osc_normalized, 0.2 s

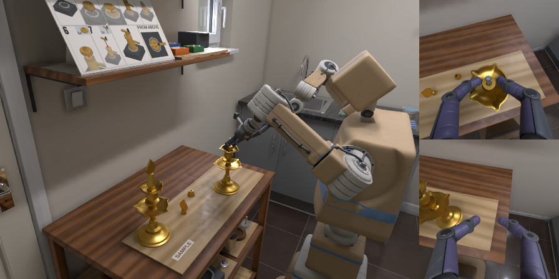R 468 -201 1028, 70 13 -71, 18 -98 0, 33, tips 0 -25 146, 0 24 146. L 505 1 1027, 61 -15 -78, -24 -97 -1, 27, tips 0 22 146, 0 -21 146. Base. Camera 26 1028 1550, 45 -80 -40, -86 -51 4

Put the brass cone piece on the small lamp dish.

[0.000, 0.000, 0.000, 0.000, 0.000, 0.000, 0.48, 0.000, 0.000, 0.000, 0.000, 0.000, 0.000, 0.000, 0.000, 0.000, 0.000, 0.000, 0.000, 0.47, 0.000, 0.000, 0.000, 0.000, 0.000, 0.000, 0.000, 0.000, 0.000]
